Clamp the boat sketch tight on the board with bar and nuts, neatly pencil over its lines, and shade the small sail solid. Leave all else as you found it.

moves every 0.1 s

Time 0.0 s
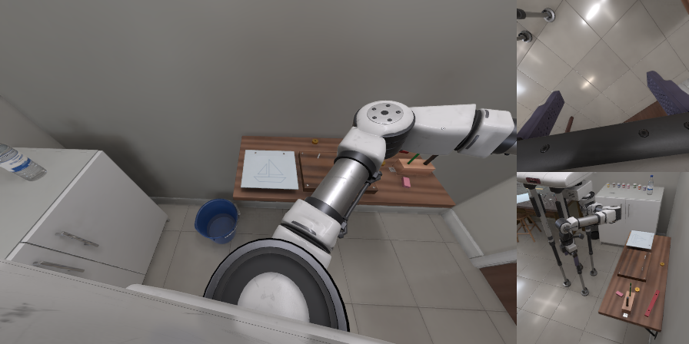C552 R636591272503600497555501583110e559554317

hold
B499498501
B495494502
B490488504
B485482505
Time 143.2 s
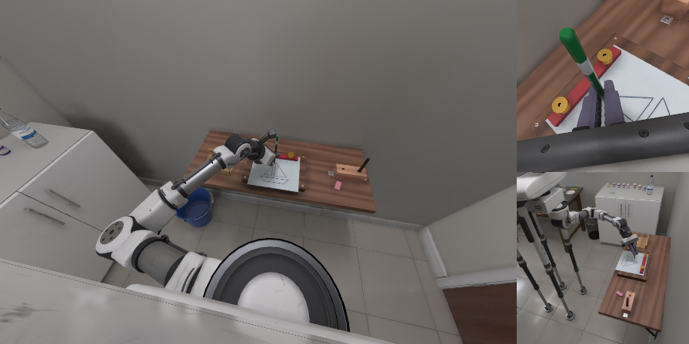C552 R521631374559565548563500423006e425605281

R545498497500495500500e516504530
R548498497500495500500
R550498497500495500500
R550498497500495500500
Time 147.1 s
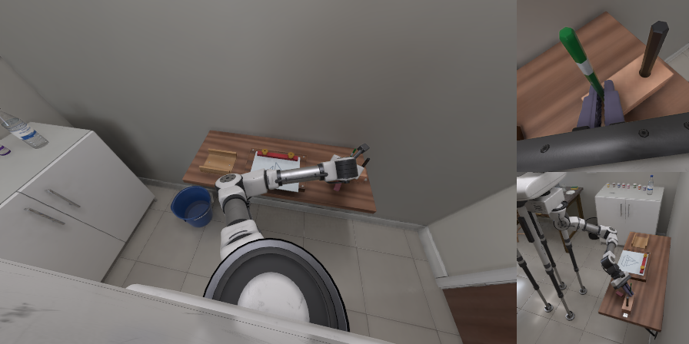C552 R593641371544565562581501441010e479619324

hold
hold
R499500499
R497500496
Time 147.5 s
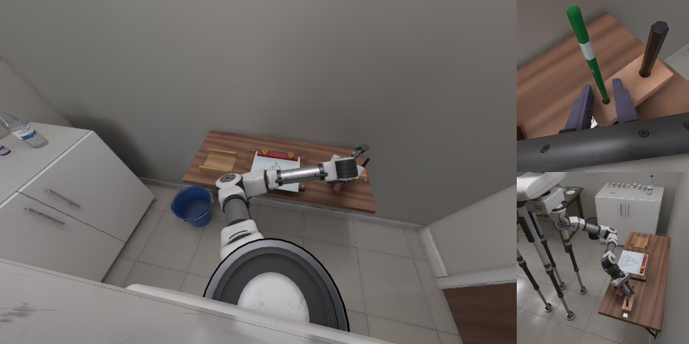C552 R593641371544565562581501441026e479619324

R493500490
R489500484e489503494
R492500481500497500500e494504495
R499500481500494500500e507505499
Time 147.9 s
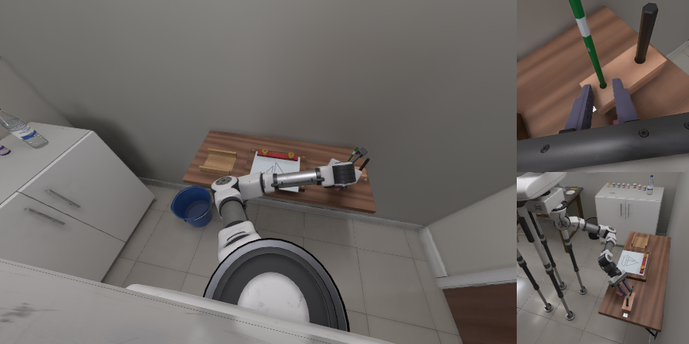C552 R590641365544565563582501442026e476620322

R512501482500490500504e525508504
R524501486500486500500e544508508
R530500488500485500505e553505509
R528500491500486500500
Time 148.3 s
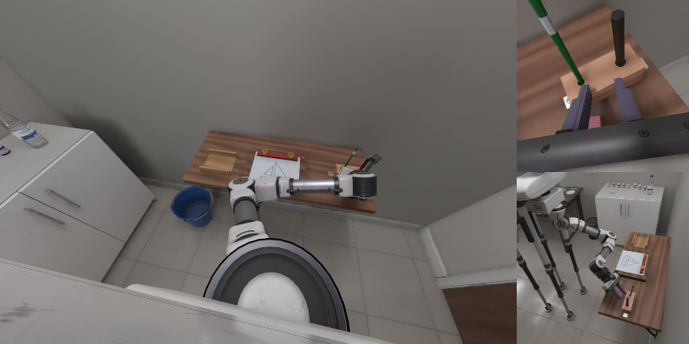C552 R597641359532565569590500457031e490623324

R521500493501489500500
R515500495501492500500
R508499497
hold
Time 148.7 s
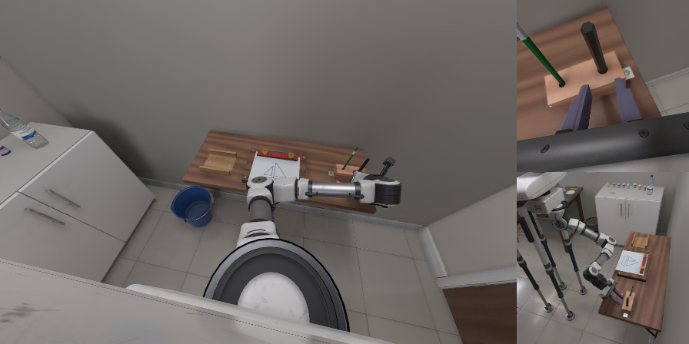C552 R604641357524564573595501468031e503624325

R500500500500500500500
hold
hold
R501500503
R502500506
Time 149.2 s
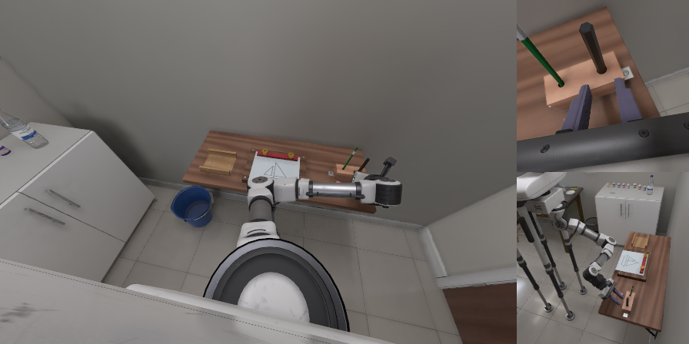C552 R604641357524564573595501468031e503624325

R505500512
R507500516
R507499518e504494504
R506500516501500499496e503494504
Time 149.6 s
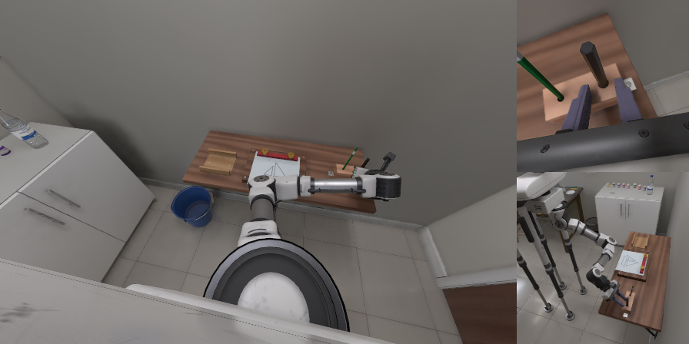C552 R607641363524564573595501468031e505622326

R505500514
R504500511
R502499508
R501500505
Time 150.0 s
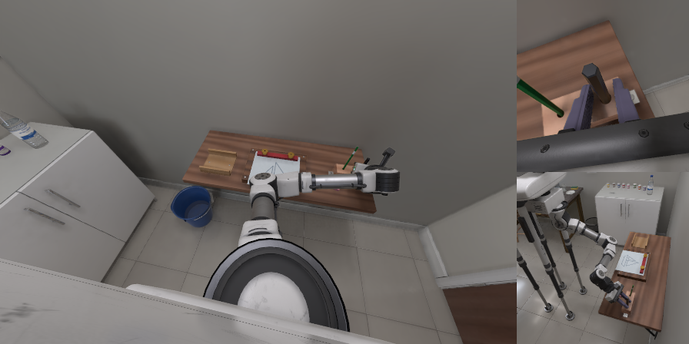C552 R608641368524563573595500468027e505621327

hold
R501500501
hold
R500500500500500500473
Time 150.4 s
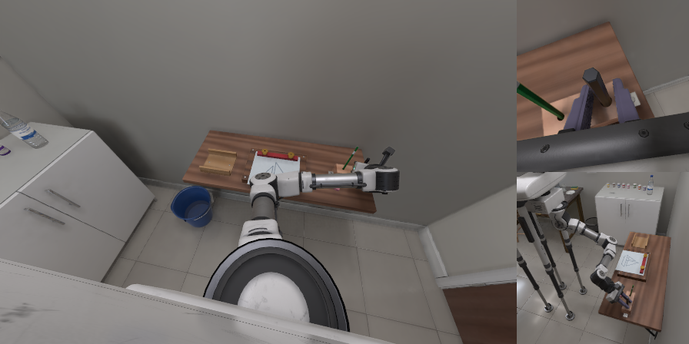C552 R609641369524563574595500468027e506621327

hold
hold
hold
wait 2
R500496500
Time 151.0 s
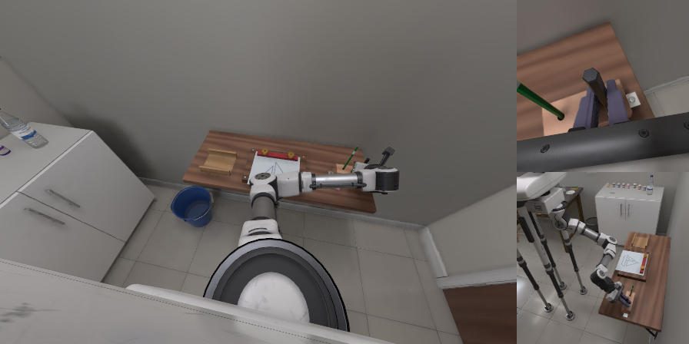C552 R608641368524563574595500468012e505621327

R500490500
R500481500
R499475499e503487506
R495473497
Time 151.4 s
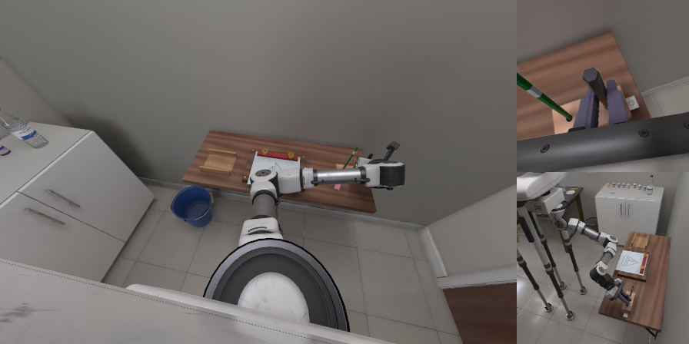C552 R608635368524563573595500468012e506618328

R488476494
R476487488
R464495483e470507496
R457502480e462510492
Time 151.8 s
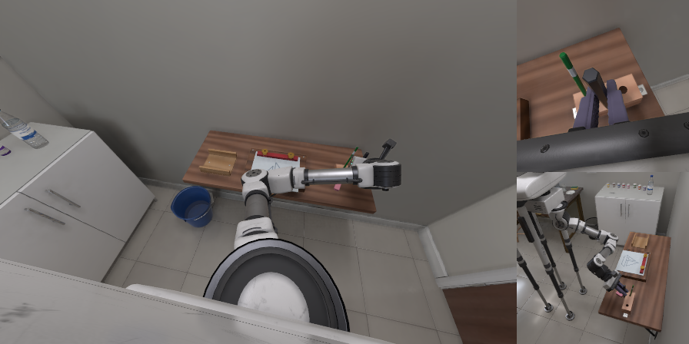C552 R597628363525563574595500468012e499618328

R454504481e458511489
R452504486499500501500e455510486
R451502491499501501500e452508483
R450500498499502501500e448505480
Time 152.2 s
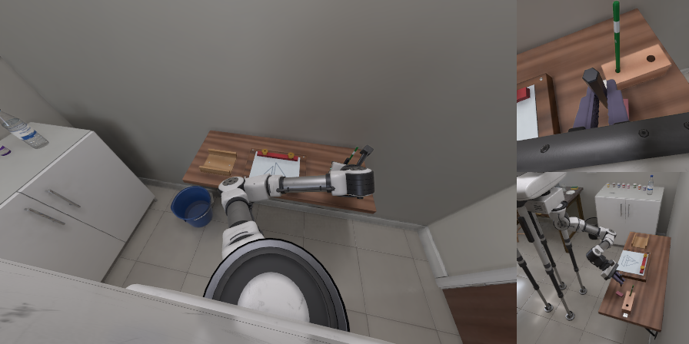C552 R578629357525564573594501467012e481622323

R450499504500502500500e446502477
R450498509499502500500e446498475
R450497511499503500500
R449498512499503501500
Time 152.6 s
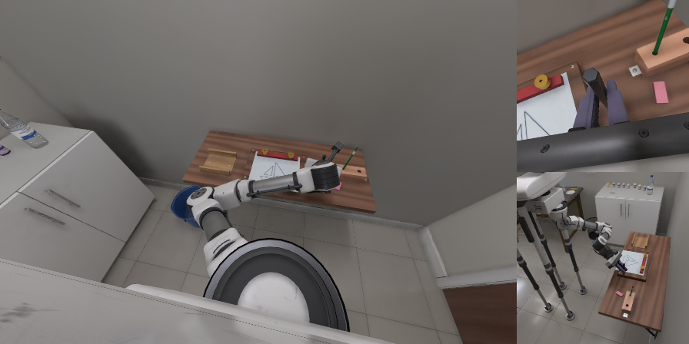C552 R557628360528564571593500463012e459622312

R449499511500502501500e452495463
R449501510500501500500e455494460
R448502510500501500500e458494456
R448504510e463494454
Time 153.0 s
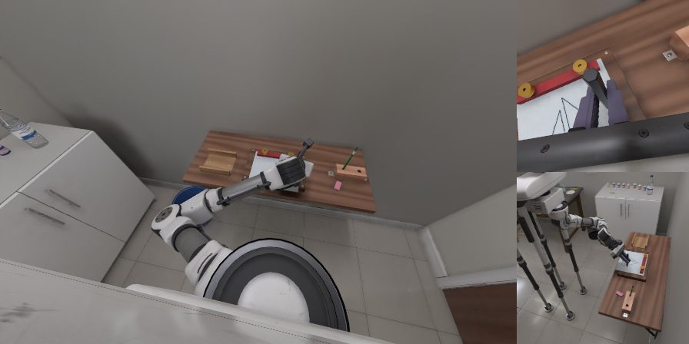C552 R536629364529564571592501461012e441620295

R450504509e468493456
R454505508e474493460
R460504507
R472503505
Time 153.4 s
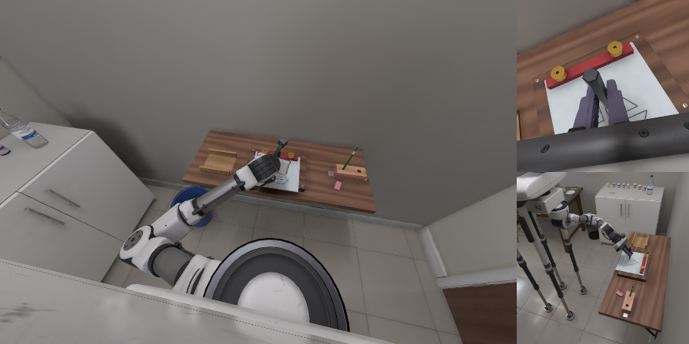C552 R518631367529565571592501461012e430617279

R483501503
R492501501
hold
R500500500
hold
R500500500
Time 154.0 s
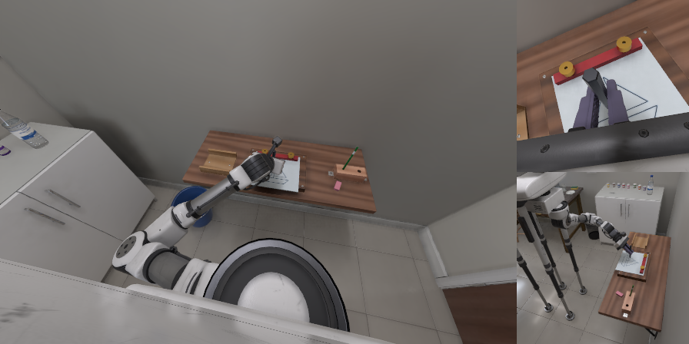C552 R515631368529565571592501461012e428616275

R498503500
R495506500500501500500
R493507500
R493508500
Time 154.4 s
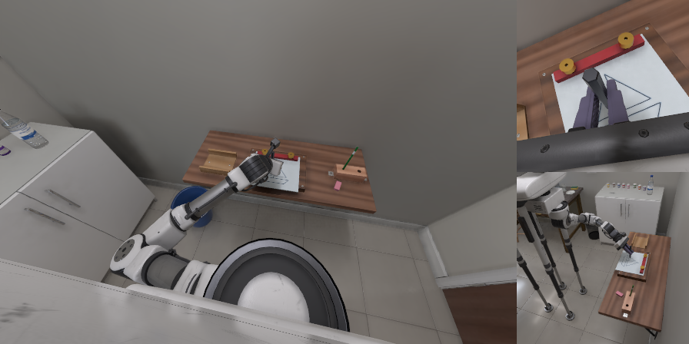C552 R514633368530565570592501461012e427617272

R496507500
R497506501
R497503500
R497502500
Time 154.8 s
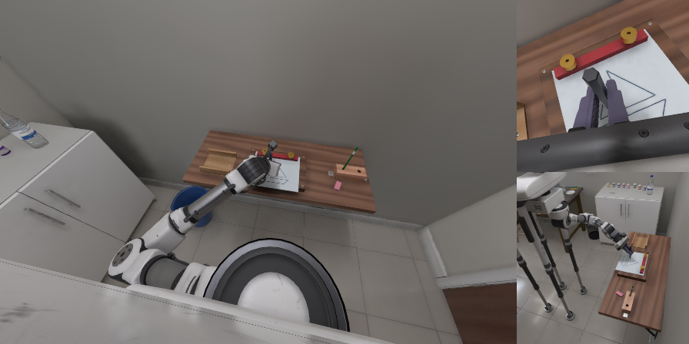C552 R512635368530564570592501461012e427618270

R500502503
R504502506
R504502503
R501502498
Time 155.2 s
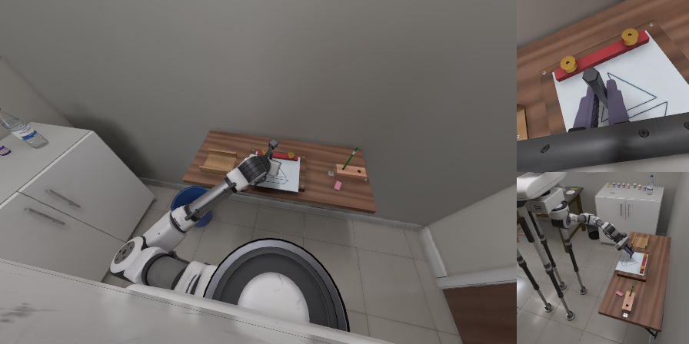C552 R513635369529565570592501461012e427618272

R500502494
R499502494
R496502497
R493502501
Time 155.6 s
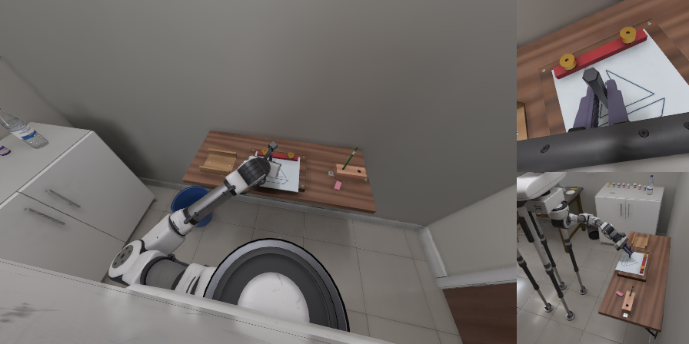C552 R512635367530564571592501461012e427618269

R497502505
R504502508
R508502509
R508502509e504499513
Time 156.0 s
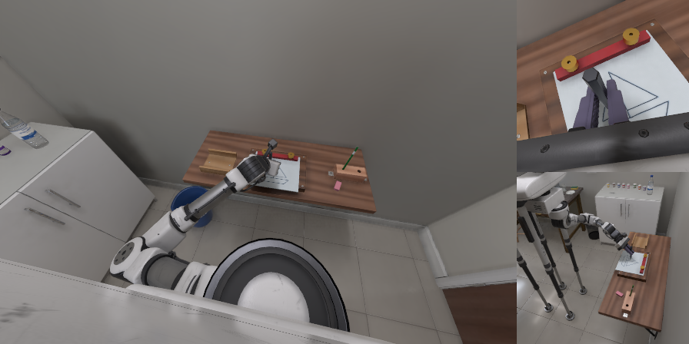C552 R513635370529565570592501461012e428618272

R504502501
R501502493
R499502488
R498502489
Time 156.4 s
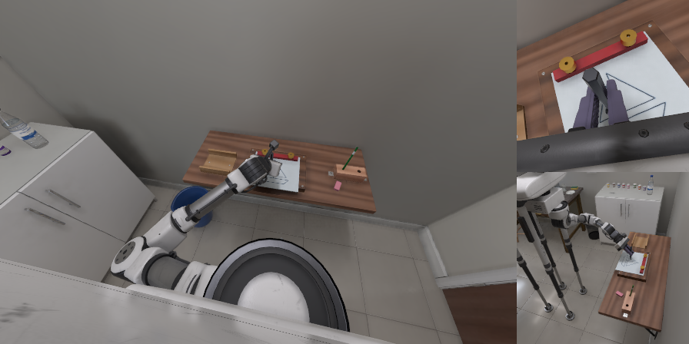C552 R513635368530564571592501461012e428618271

R495502495
R493502499
R491502502
R492502502
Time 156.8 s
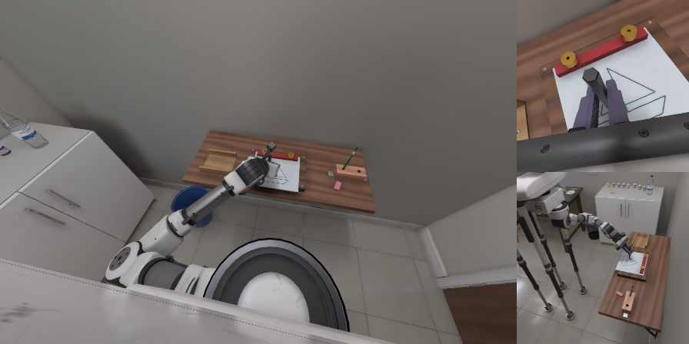C552 R511635367530564570592500460012e426617268

R497502504
R504502506
R509502510
R511502512
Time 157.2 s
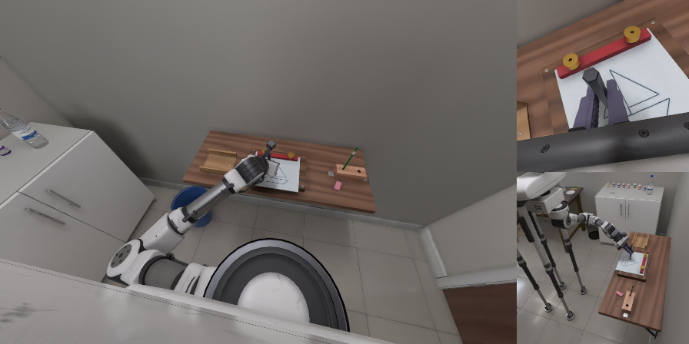C552 R512635369530565570592501461012e427617271

R510502511
R508502508
R504502501
R500502494
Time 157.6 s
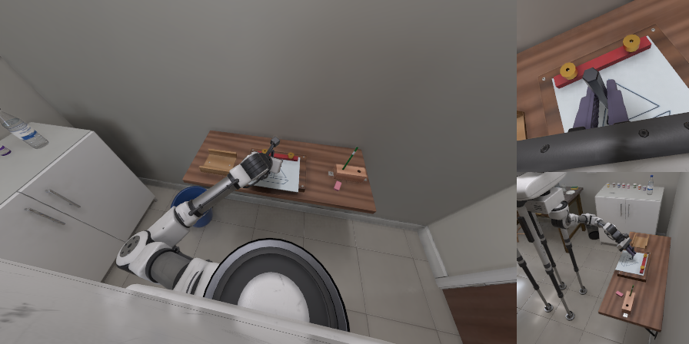C552 R514635372529565571592501461012e429618275

R498502488
R498502486e495498490
R499502487
R498502490
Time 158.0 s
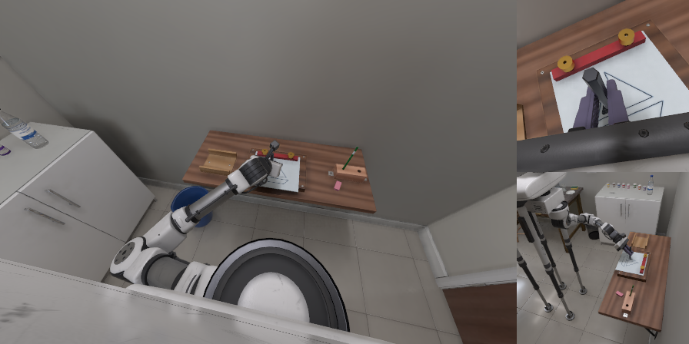C552 R514635367530564571592501461012e427618271

R495502496
R491502501
R487502503
R488502503
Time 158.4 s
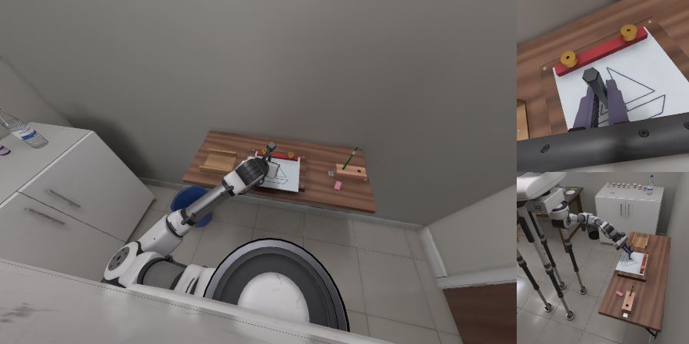C552 R511635366530564570592501460012e426617268

R496502505
R505502508
R512502513
R515502516
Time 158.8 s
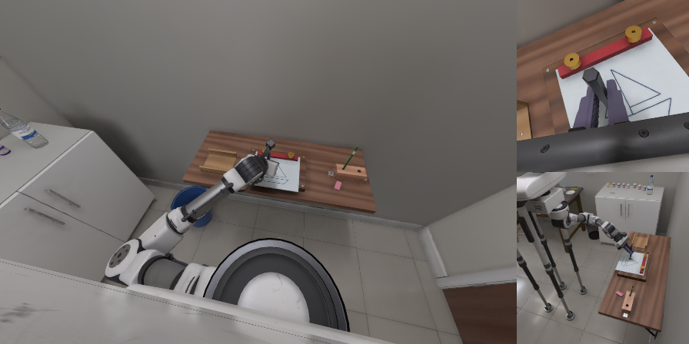C552 R511635369530565570592501461012e427617271

R514502515
R510502511
R505502502
R500502493
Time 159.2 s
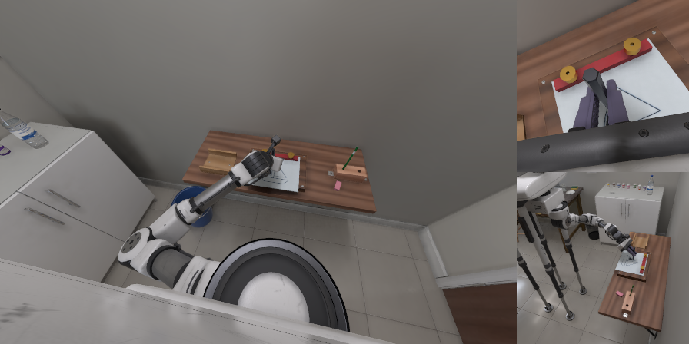C552 R515635374529565570592501461012e429618277

R498502484
R496502481
R497502483e495498486
R498502488
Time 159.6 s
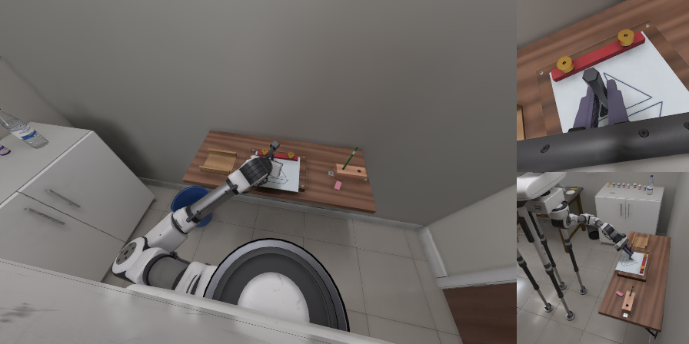C552 R514635367530564571592501461012e428619271

R499502493
hold
hold
hold
R494502501
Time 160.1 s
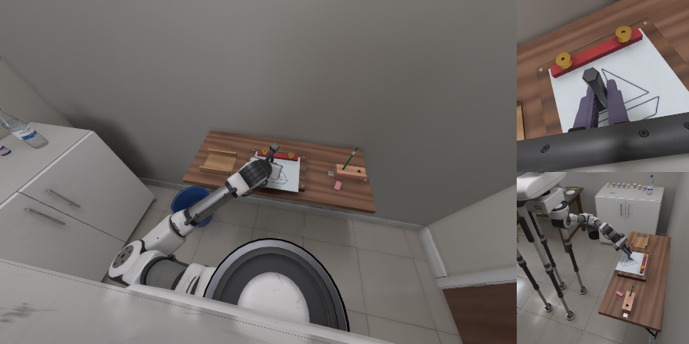C552 R514635365530564571592501461012e427618270

R488502502
R483502503
R485502503
R494502505
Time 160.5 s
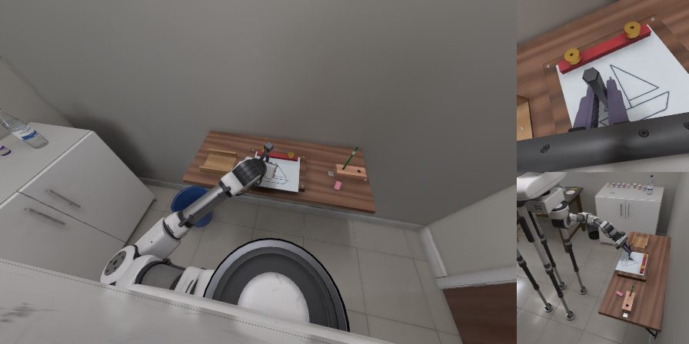C552 R509635366530564570592501460012e425617266

R504502507
R511502511
R513502514
R514502515
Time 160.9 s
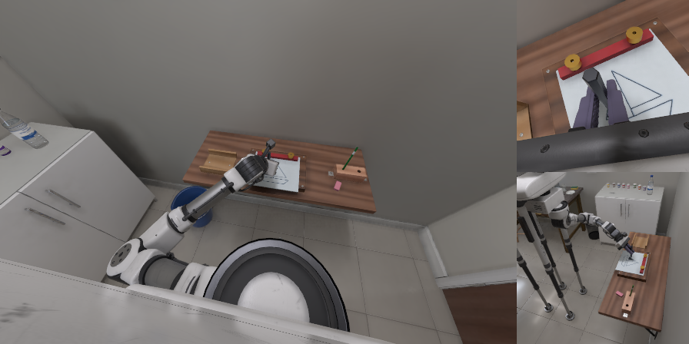C552 R511635370530565570592501461012e427617272

R513502515
R512502513
R509502510
R505502502e501499505
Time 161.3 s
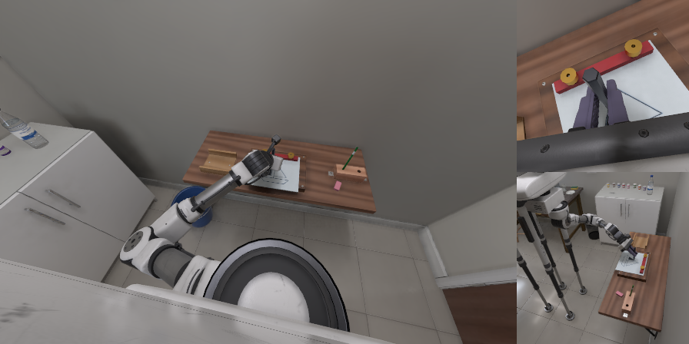C552 R516635375529565570592501461012e430618279

R500502493
R498502486
R497502484
R497502483
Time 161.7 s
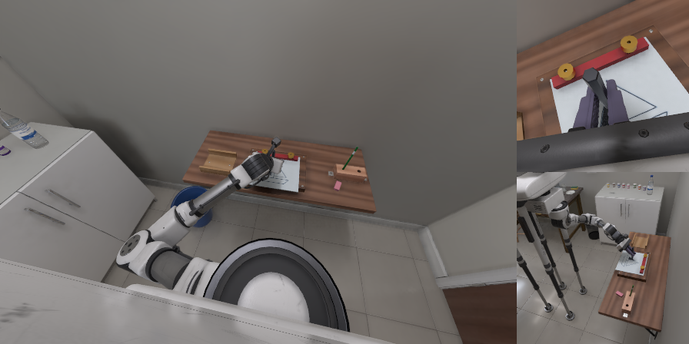C552 R515635371530564571592501461012e429618275

R497502483
R497502485
R498502489
R496502495
